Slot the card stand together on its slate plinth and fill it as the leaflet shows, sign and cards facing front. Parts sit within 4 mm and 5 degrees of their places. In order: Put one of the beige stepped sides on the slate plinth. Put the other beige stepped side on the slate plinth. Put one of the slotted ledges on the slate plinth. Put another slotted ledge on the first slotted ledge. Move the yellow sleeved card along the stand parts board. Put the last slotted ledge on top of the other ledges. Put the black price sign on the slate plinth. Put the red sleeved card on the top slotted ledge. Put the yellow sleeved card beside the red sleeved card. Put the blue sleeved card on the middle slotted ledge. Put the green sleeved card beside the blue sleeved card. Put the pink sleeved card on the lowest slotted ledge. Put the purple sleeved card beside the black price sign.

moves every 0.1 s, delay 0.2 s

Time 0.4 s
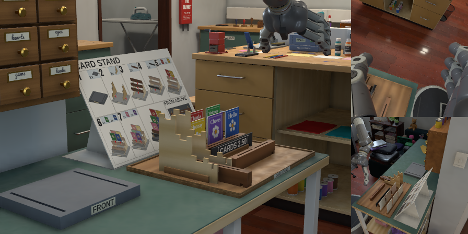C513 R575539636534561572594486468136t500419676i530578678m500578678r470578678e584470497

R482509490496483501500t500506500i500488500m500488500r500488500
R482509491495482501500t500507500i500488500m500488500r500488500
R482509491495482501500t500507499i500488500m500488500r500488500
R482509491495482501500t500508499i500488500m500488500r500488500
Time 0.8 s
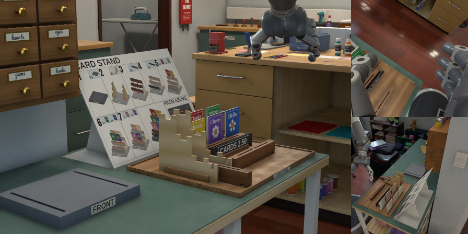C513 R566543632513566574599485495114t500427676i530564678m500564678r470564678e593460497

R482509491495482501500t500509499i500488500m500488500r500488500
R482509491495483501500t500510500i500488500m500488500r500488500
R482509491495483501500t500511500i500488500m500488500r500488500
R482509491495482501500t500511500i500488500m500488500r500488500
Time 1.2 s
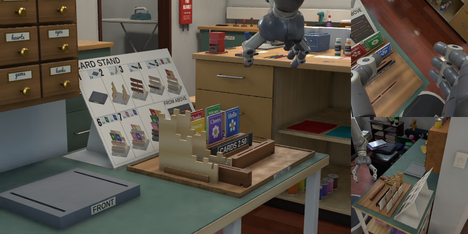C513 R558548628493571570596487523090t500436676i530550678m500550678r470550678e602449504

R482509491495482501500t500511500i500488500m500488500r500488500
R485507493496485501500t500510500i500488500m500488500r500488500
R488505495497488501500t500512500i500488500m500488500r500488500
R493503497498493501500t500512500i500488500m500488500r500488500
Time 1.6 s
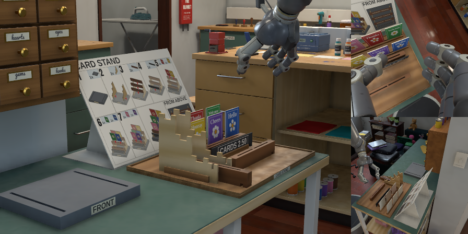C513 R550552624476575561588490547064t500448676i530535678m500535678r470535678e610439517

R498501499t500512500i500488500m500488500r500488500
Rt500512500i500495500m500495500r500495500
Rt500512500i500495500m500495500r500495500
Rt500512500i500496500m500496500r500496500
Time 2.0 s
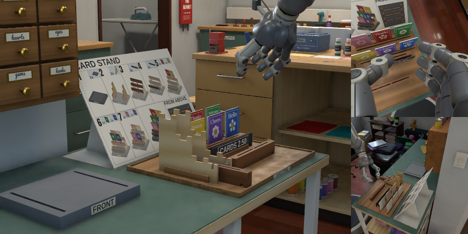C513 R548552623471576559585491553038t500461676i530522678m500522678r470522678e612437521

Rt500512500
Rt500505500i500499500m500499500r500499500 B500500502
Rt500505498i500496499m500496499r500496499 B500500510
Rt500503500i500499500m500499500r500499500 B500500521
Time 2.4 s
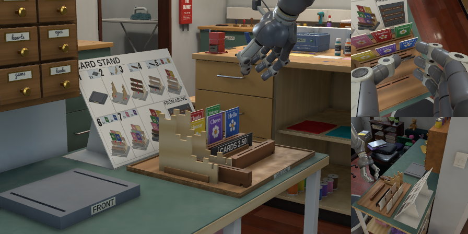C513 R547552623471576558584491553022t500474676i530519678m500519678r470519678e612436521

R499499499t500504499i500498499m500498499r500498499 B500500533
R499499499500499500500t500509498i500496499m500496499r500496499 B500500542
R500500499t500502500i500501500m500501500r500501500 B500500551
Rt500501500i500501500m500501500r500501500 B500500559
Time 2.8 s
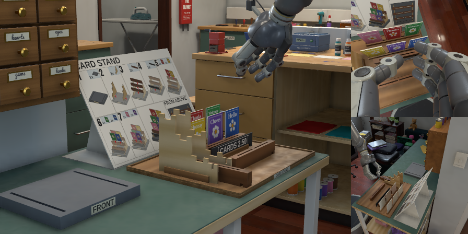C513 R540552612466576555579491561014t500478675i530516677m500516677r470516677e614436517

R500500499t500499502i500503501m500503501r500503501 B500500566
B500500571
B500500575
R500500500 B500500576
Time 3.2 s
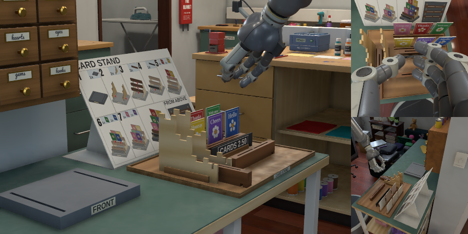C513 R527552586455576547565491576015t500479676i530518678m500518678r470518678e619436508

B500500577
B500500576
B500500573
B500500569
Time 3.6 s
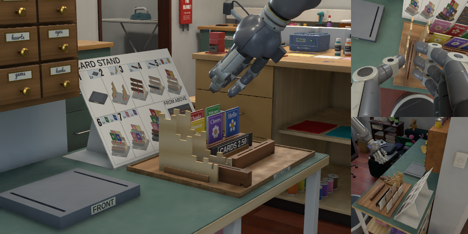C513 R520552553446576536546491589015t500480676i530518678m500518678r470518678e627436498

B500500562
B500500555
B500500547
B500500538
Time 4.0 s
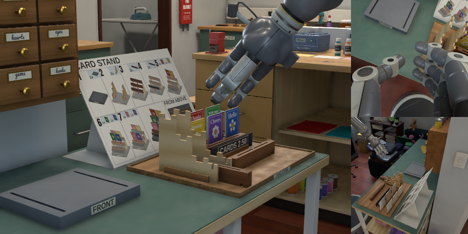C513 R519552524440576524527491596015t500480676i530518678m500518678r470518678e635436492

R500500501 B500500528
B500500517
R499500502 B501500506
B510500500
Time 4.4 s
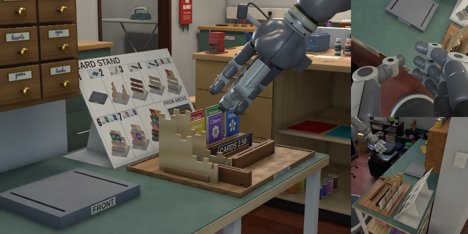C513 R521552512438576519519491598015t500480676i530518678m500518678r470518678e639436490

B526500499
B540500499
B548500499
R500500500 B550500499
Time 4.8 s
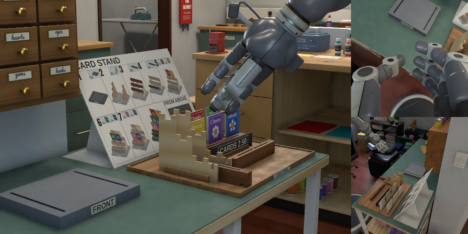C513 R511552510438576518518491598015t500480676i530518678m500518678r470518678e629436488

B545500499
B534500499
B518500500
B505500496
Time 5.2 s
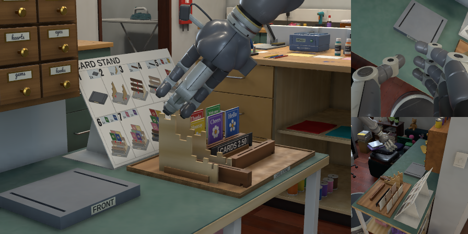C513 R492553506438576519519491598015t500480676i530518678m500518678r470518678e610436484

B500500486
B499500471
R498501501500501500500 B500500457
R500500502 B500500446
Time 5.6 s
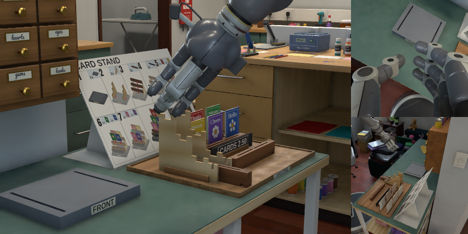C513 R491552509438576521522491597015t500480676i530518678m500518678r470518678e608436484

B500500438
R500500501 B500500431
B500500428
R500500501 B500500429
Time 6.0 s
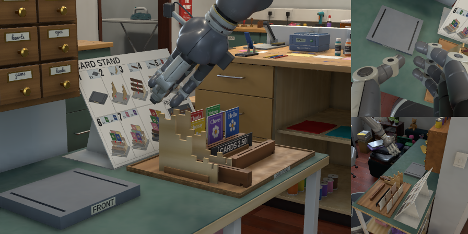C513 R489552539444576533542491591015t500480676i530518678m500518678r470518678e599436489

B500500432
B500500438
B500500446
R500500499 B500500458
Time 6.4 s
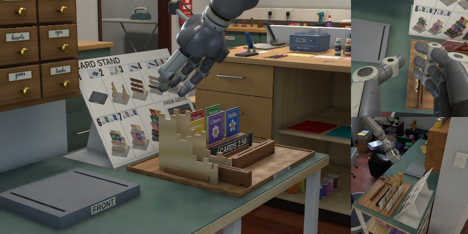C513 R494552569452576544559491580015t500480676i530518678m500518678r470518678e591436498

B500500471
B500500485
R499499498
hold
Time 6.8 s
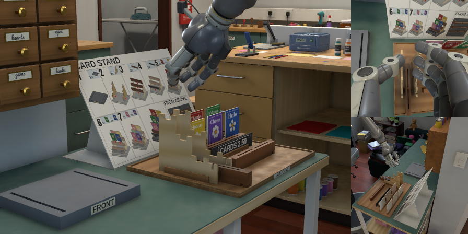C513 R498553582456576548567491574015t500480676i530518678m500518678r470518678e588436502

R500500500
hold
hold
hold
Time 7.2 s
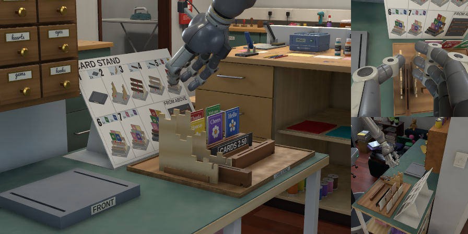C513 R498552581456576548567491574015t500480676i530518678m500518678r470518678e588436501

R498512497
R497525494
R496534493500499500500
R496539492
R499538495
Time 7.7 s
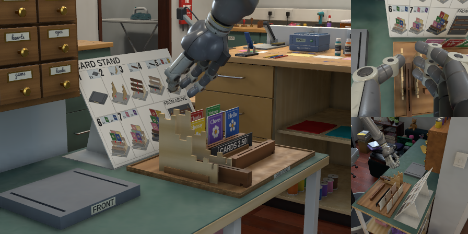C513 R497560579456576548567491574015t500480676i530518678m500518678r470518678e580440499

R501536498500499500500
R502534499
R502533499499499500500
R501529499
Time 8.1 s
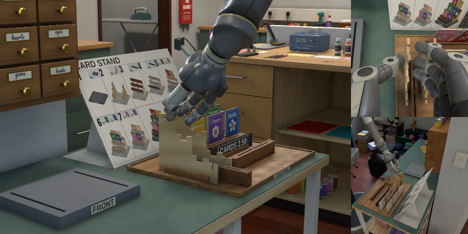C513 R497577578456576548566491575015t500480676i530518678m500518678r470518678e567449497

R501522500e482515500
R501512500
hold
hold
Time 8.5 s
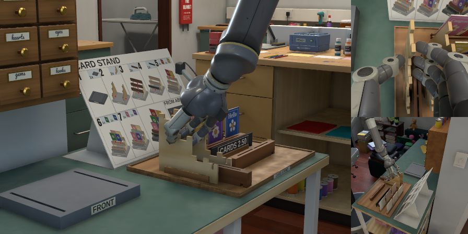C513 R497588577456576548565491575015t500480676i530518678m500518678r470518678e559455497

Rt500505500i500496500m500496500r500496500
Rt500506500i500495500m500495500r500495500
R500500500t500506500i500495500m500495500r500495500
Rt500506500i500495500m500495500r500495500
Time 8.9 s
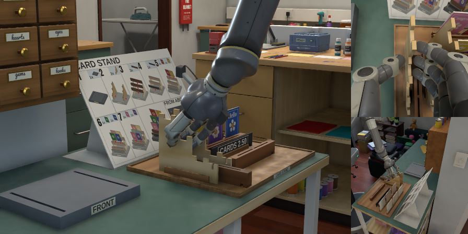C513 R497588577456576547565491575012t500482676i530516678m500516678r470516678e559455497

Rt500506500i500495500m500495500r500495500
Rt500501500i500494500m500494500r500494500
Rt500506497i500497498m500497498r500497498
Rt500512494i500496497m500496497r500495497
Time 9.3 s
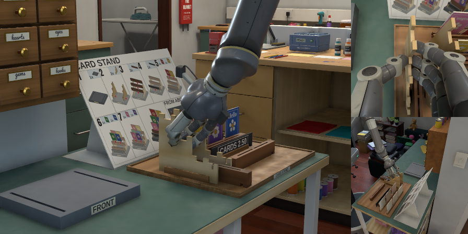C513 R497588577456576547565491575003t500486677i530512679m500512679r470512679e559455497

R500500500t500517492i500495497m500494497r500494497
R500494500i500494497
R500489500i500493497m500493497r500493497
R500488500
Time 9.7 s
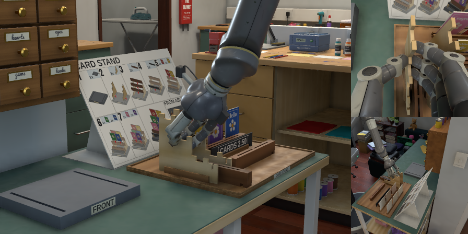C513 R497588577456576547565491575001t500487676i530511678m500511678r470511678e560454497

R500490500
R500493500
hold
hold
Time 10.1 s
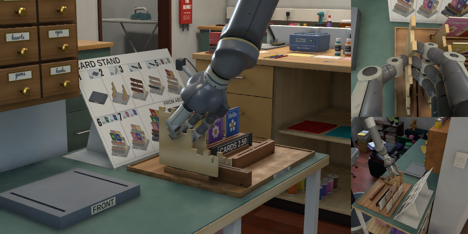C513 R497583577456576547565491575001t500487676i530511678m500511678r470511678e564451498

hold
R488498492
R475495483
R464494475
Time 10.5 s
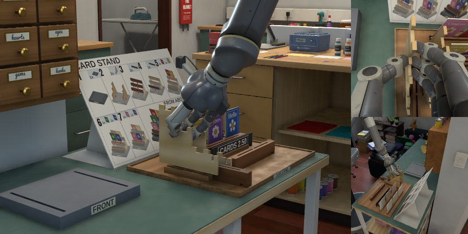C513 R497583577456576547565491575001t500487676i530511678m500511678r470511678e564452497

R458494471
R456494470499500499500
R456494470
R456496471
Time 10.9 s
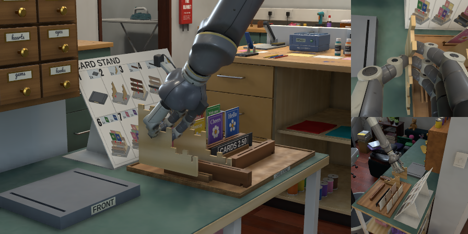C513 R480581566456576547565491575001t500487676i530511678m500511678r470511678e563457489

R456497470
R457498470499500500500e487519492
R457499471e485519496
R457500472
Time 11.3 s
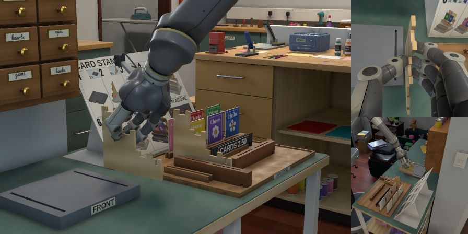C513 R461579552457577547565491575001t500487676i530511678m500511678r470511678e558466483

R457500471
R457499471499500500500
R457499472499500499500
R456500472
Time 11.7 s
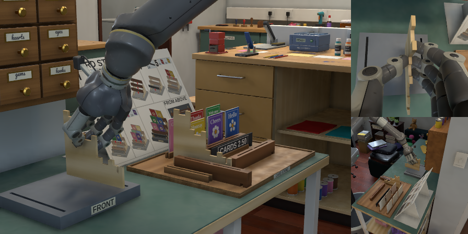C513 R444579541457578546566491575001t500487676i530511678m500511678r470511678e553474481

R459502472
R468506478
R479509485
R490507493499499501500
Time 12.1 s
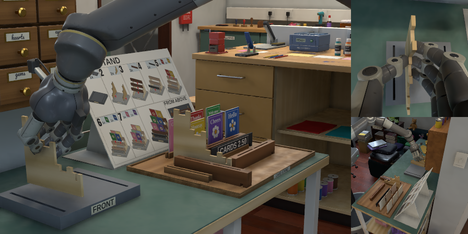C513 R423580527459579546566491575001t500487676i530511678m500511678r470511678e542491483

R497502498
R500499501
hold
hold
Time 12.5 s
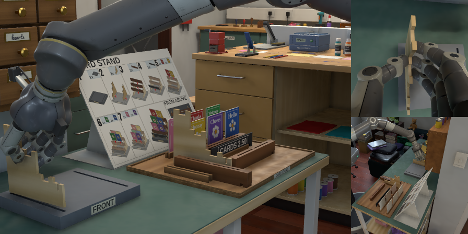C513 R419582524458579546566491575001t500487676i530511678m500511678r470511678e540494483

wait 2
R500499501
hold
R500499501
hold
R500499500
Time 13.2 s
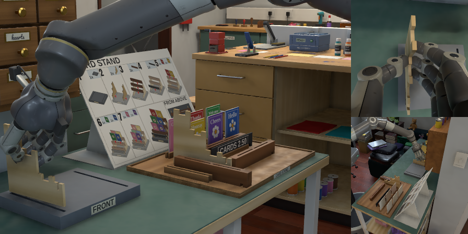C513 R419582525458579545566492575001t500487676i530511678m500511678r470511678e540494483

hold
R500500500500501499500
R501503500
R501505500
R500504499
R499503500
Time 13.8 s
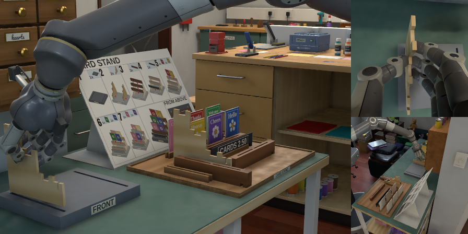C513 R419583525459579546566491574001t500487676i530511678m500511678r470511678e540495484

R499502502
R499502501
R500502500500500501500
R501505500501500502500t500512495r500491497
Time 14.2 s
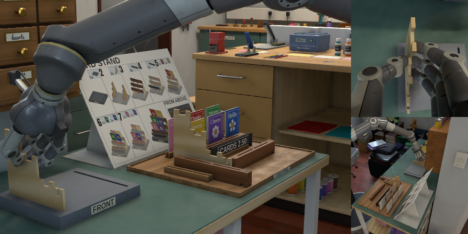C513 R419584525459579546566491574000t500488675i530512678m500511678r470512678e540496484

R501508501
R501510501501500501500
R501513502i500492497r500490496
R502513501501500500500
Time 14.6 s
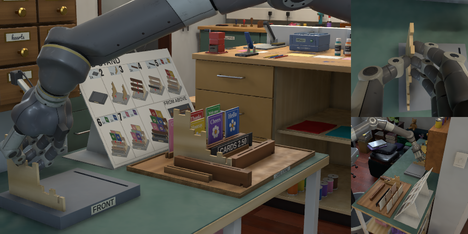C513 R419584524457577546566492575000t500490674i530512678m500511677r470512679e541496482

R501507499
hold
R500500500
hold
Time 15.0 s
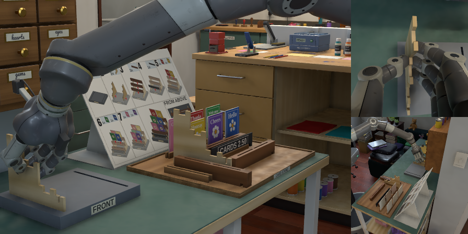C513 R420588524456577547566492575001t500488676i530512678m500512678r470512678e541498481

hold
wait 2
Rt500510496i500494498m500494498r500493497
Rt500503499i500498499m500498499r500498499
Rt500499500i500501500m500501500r500501500
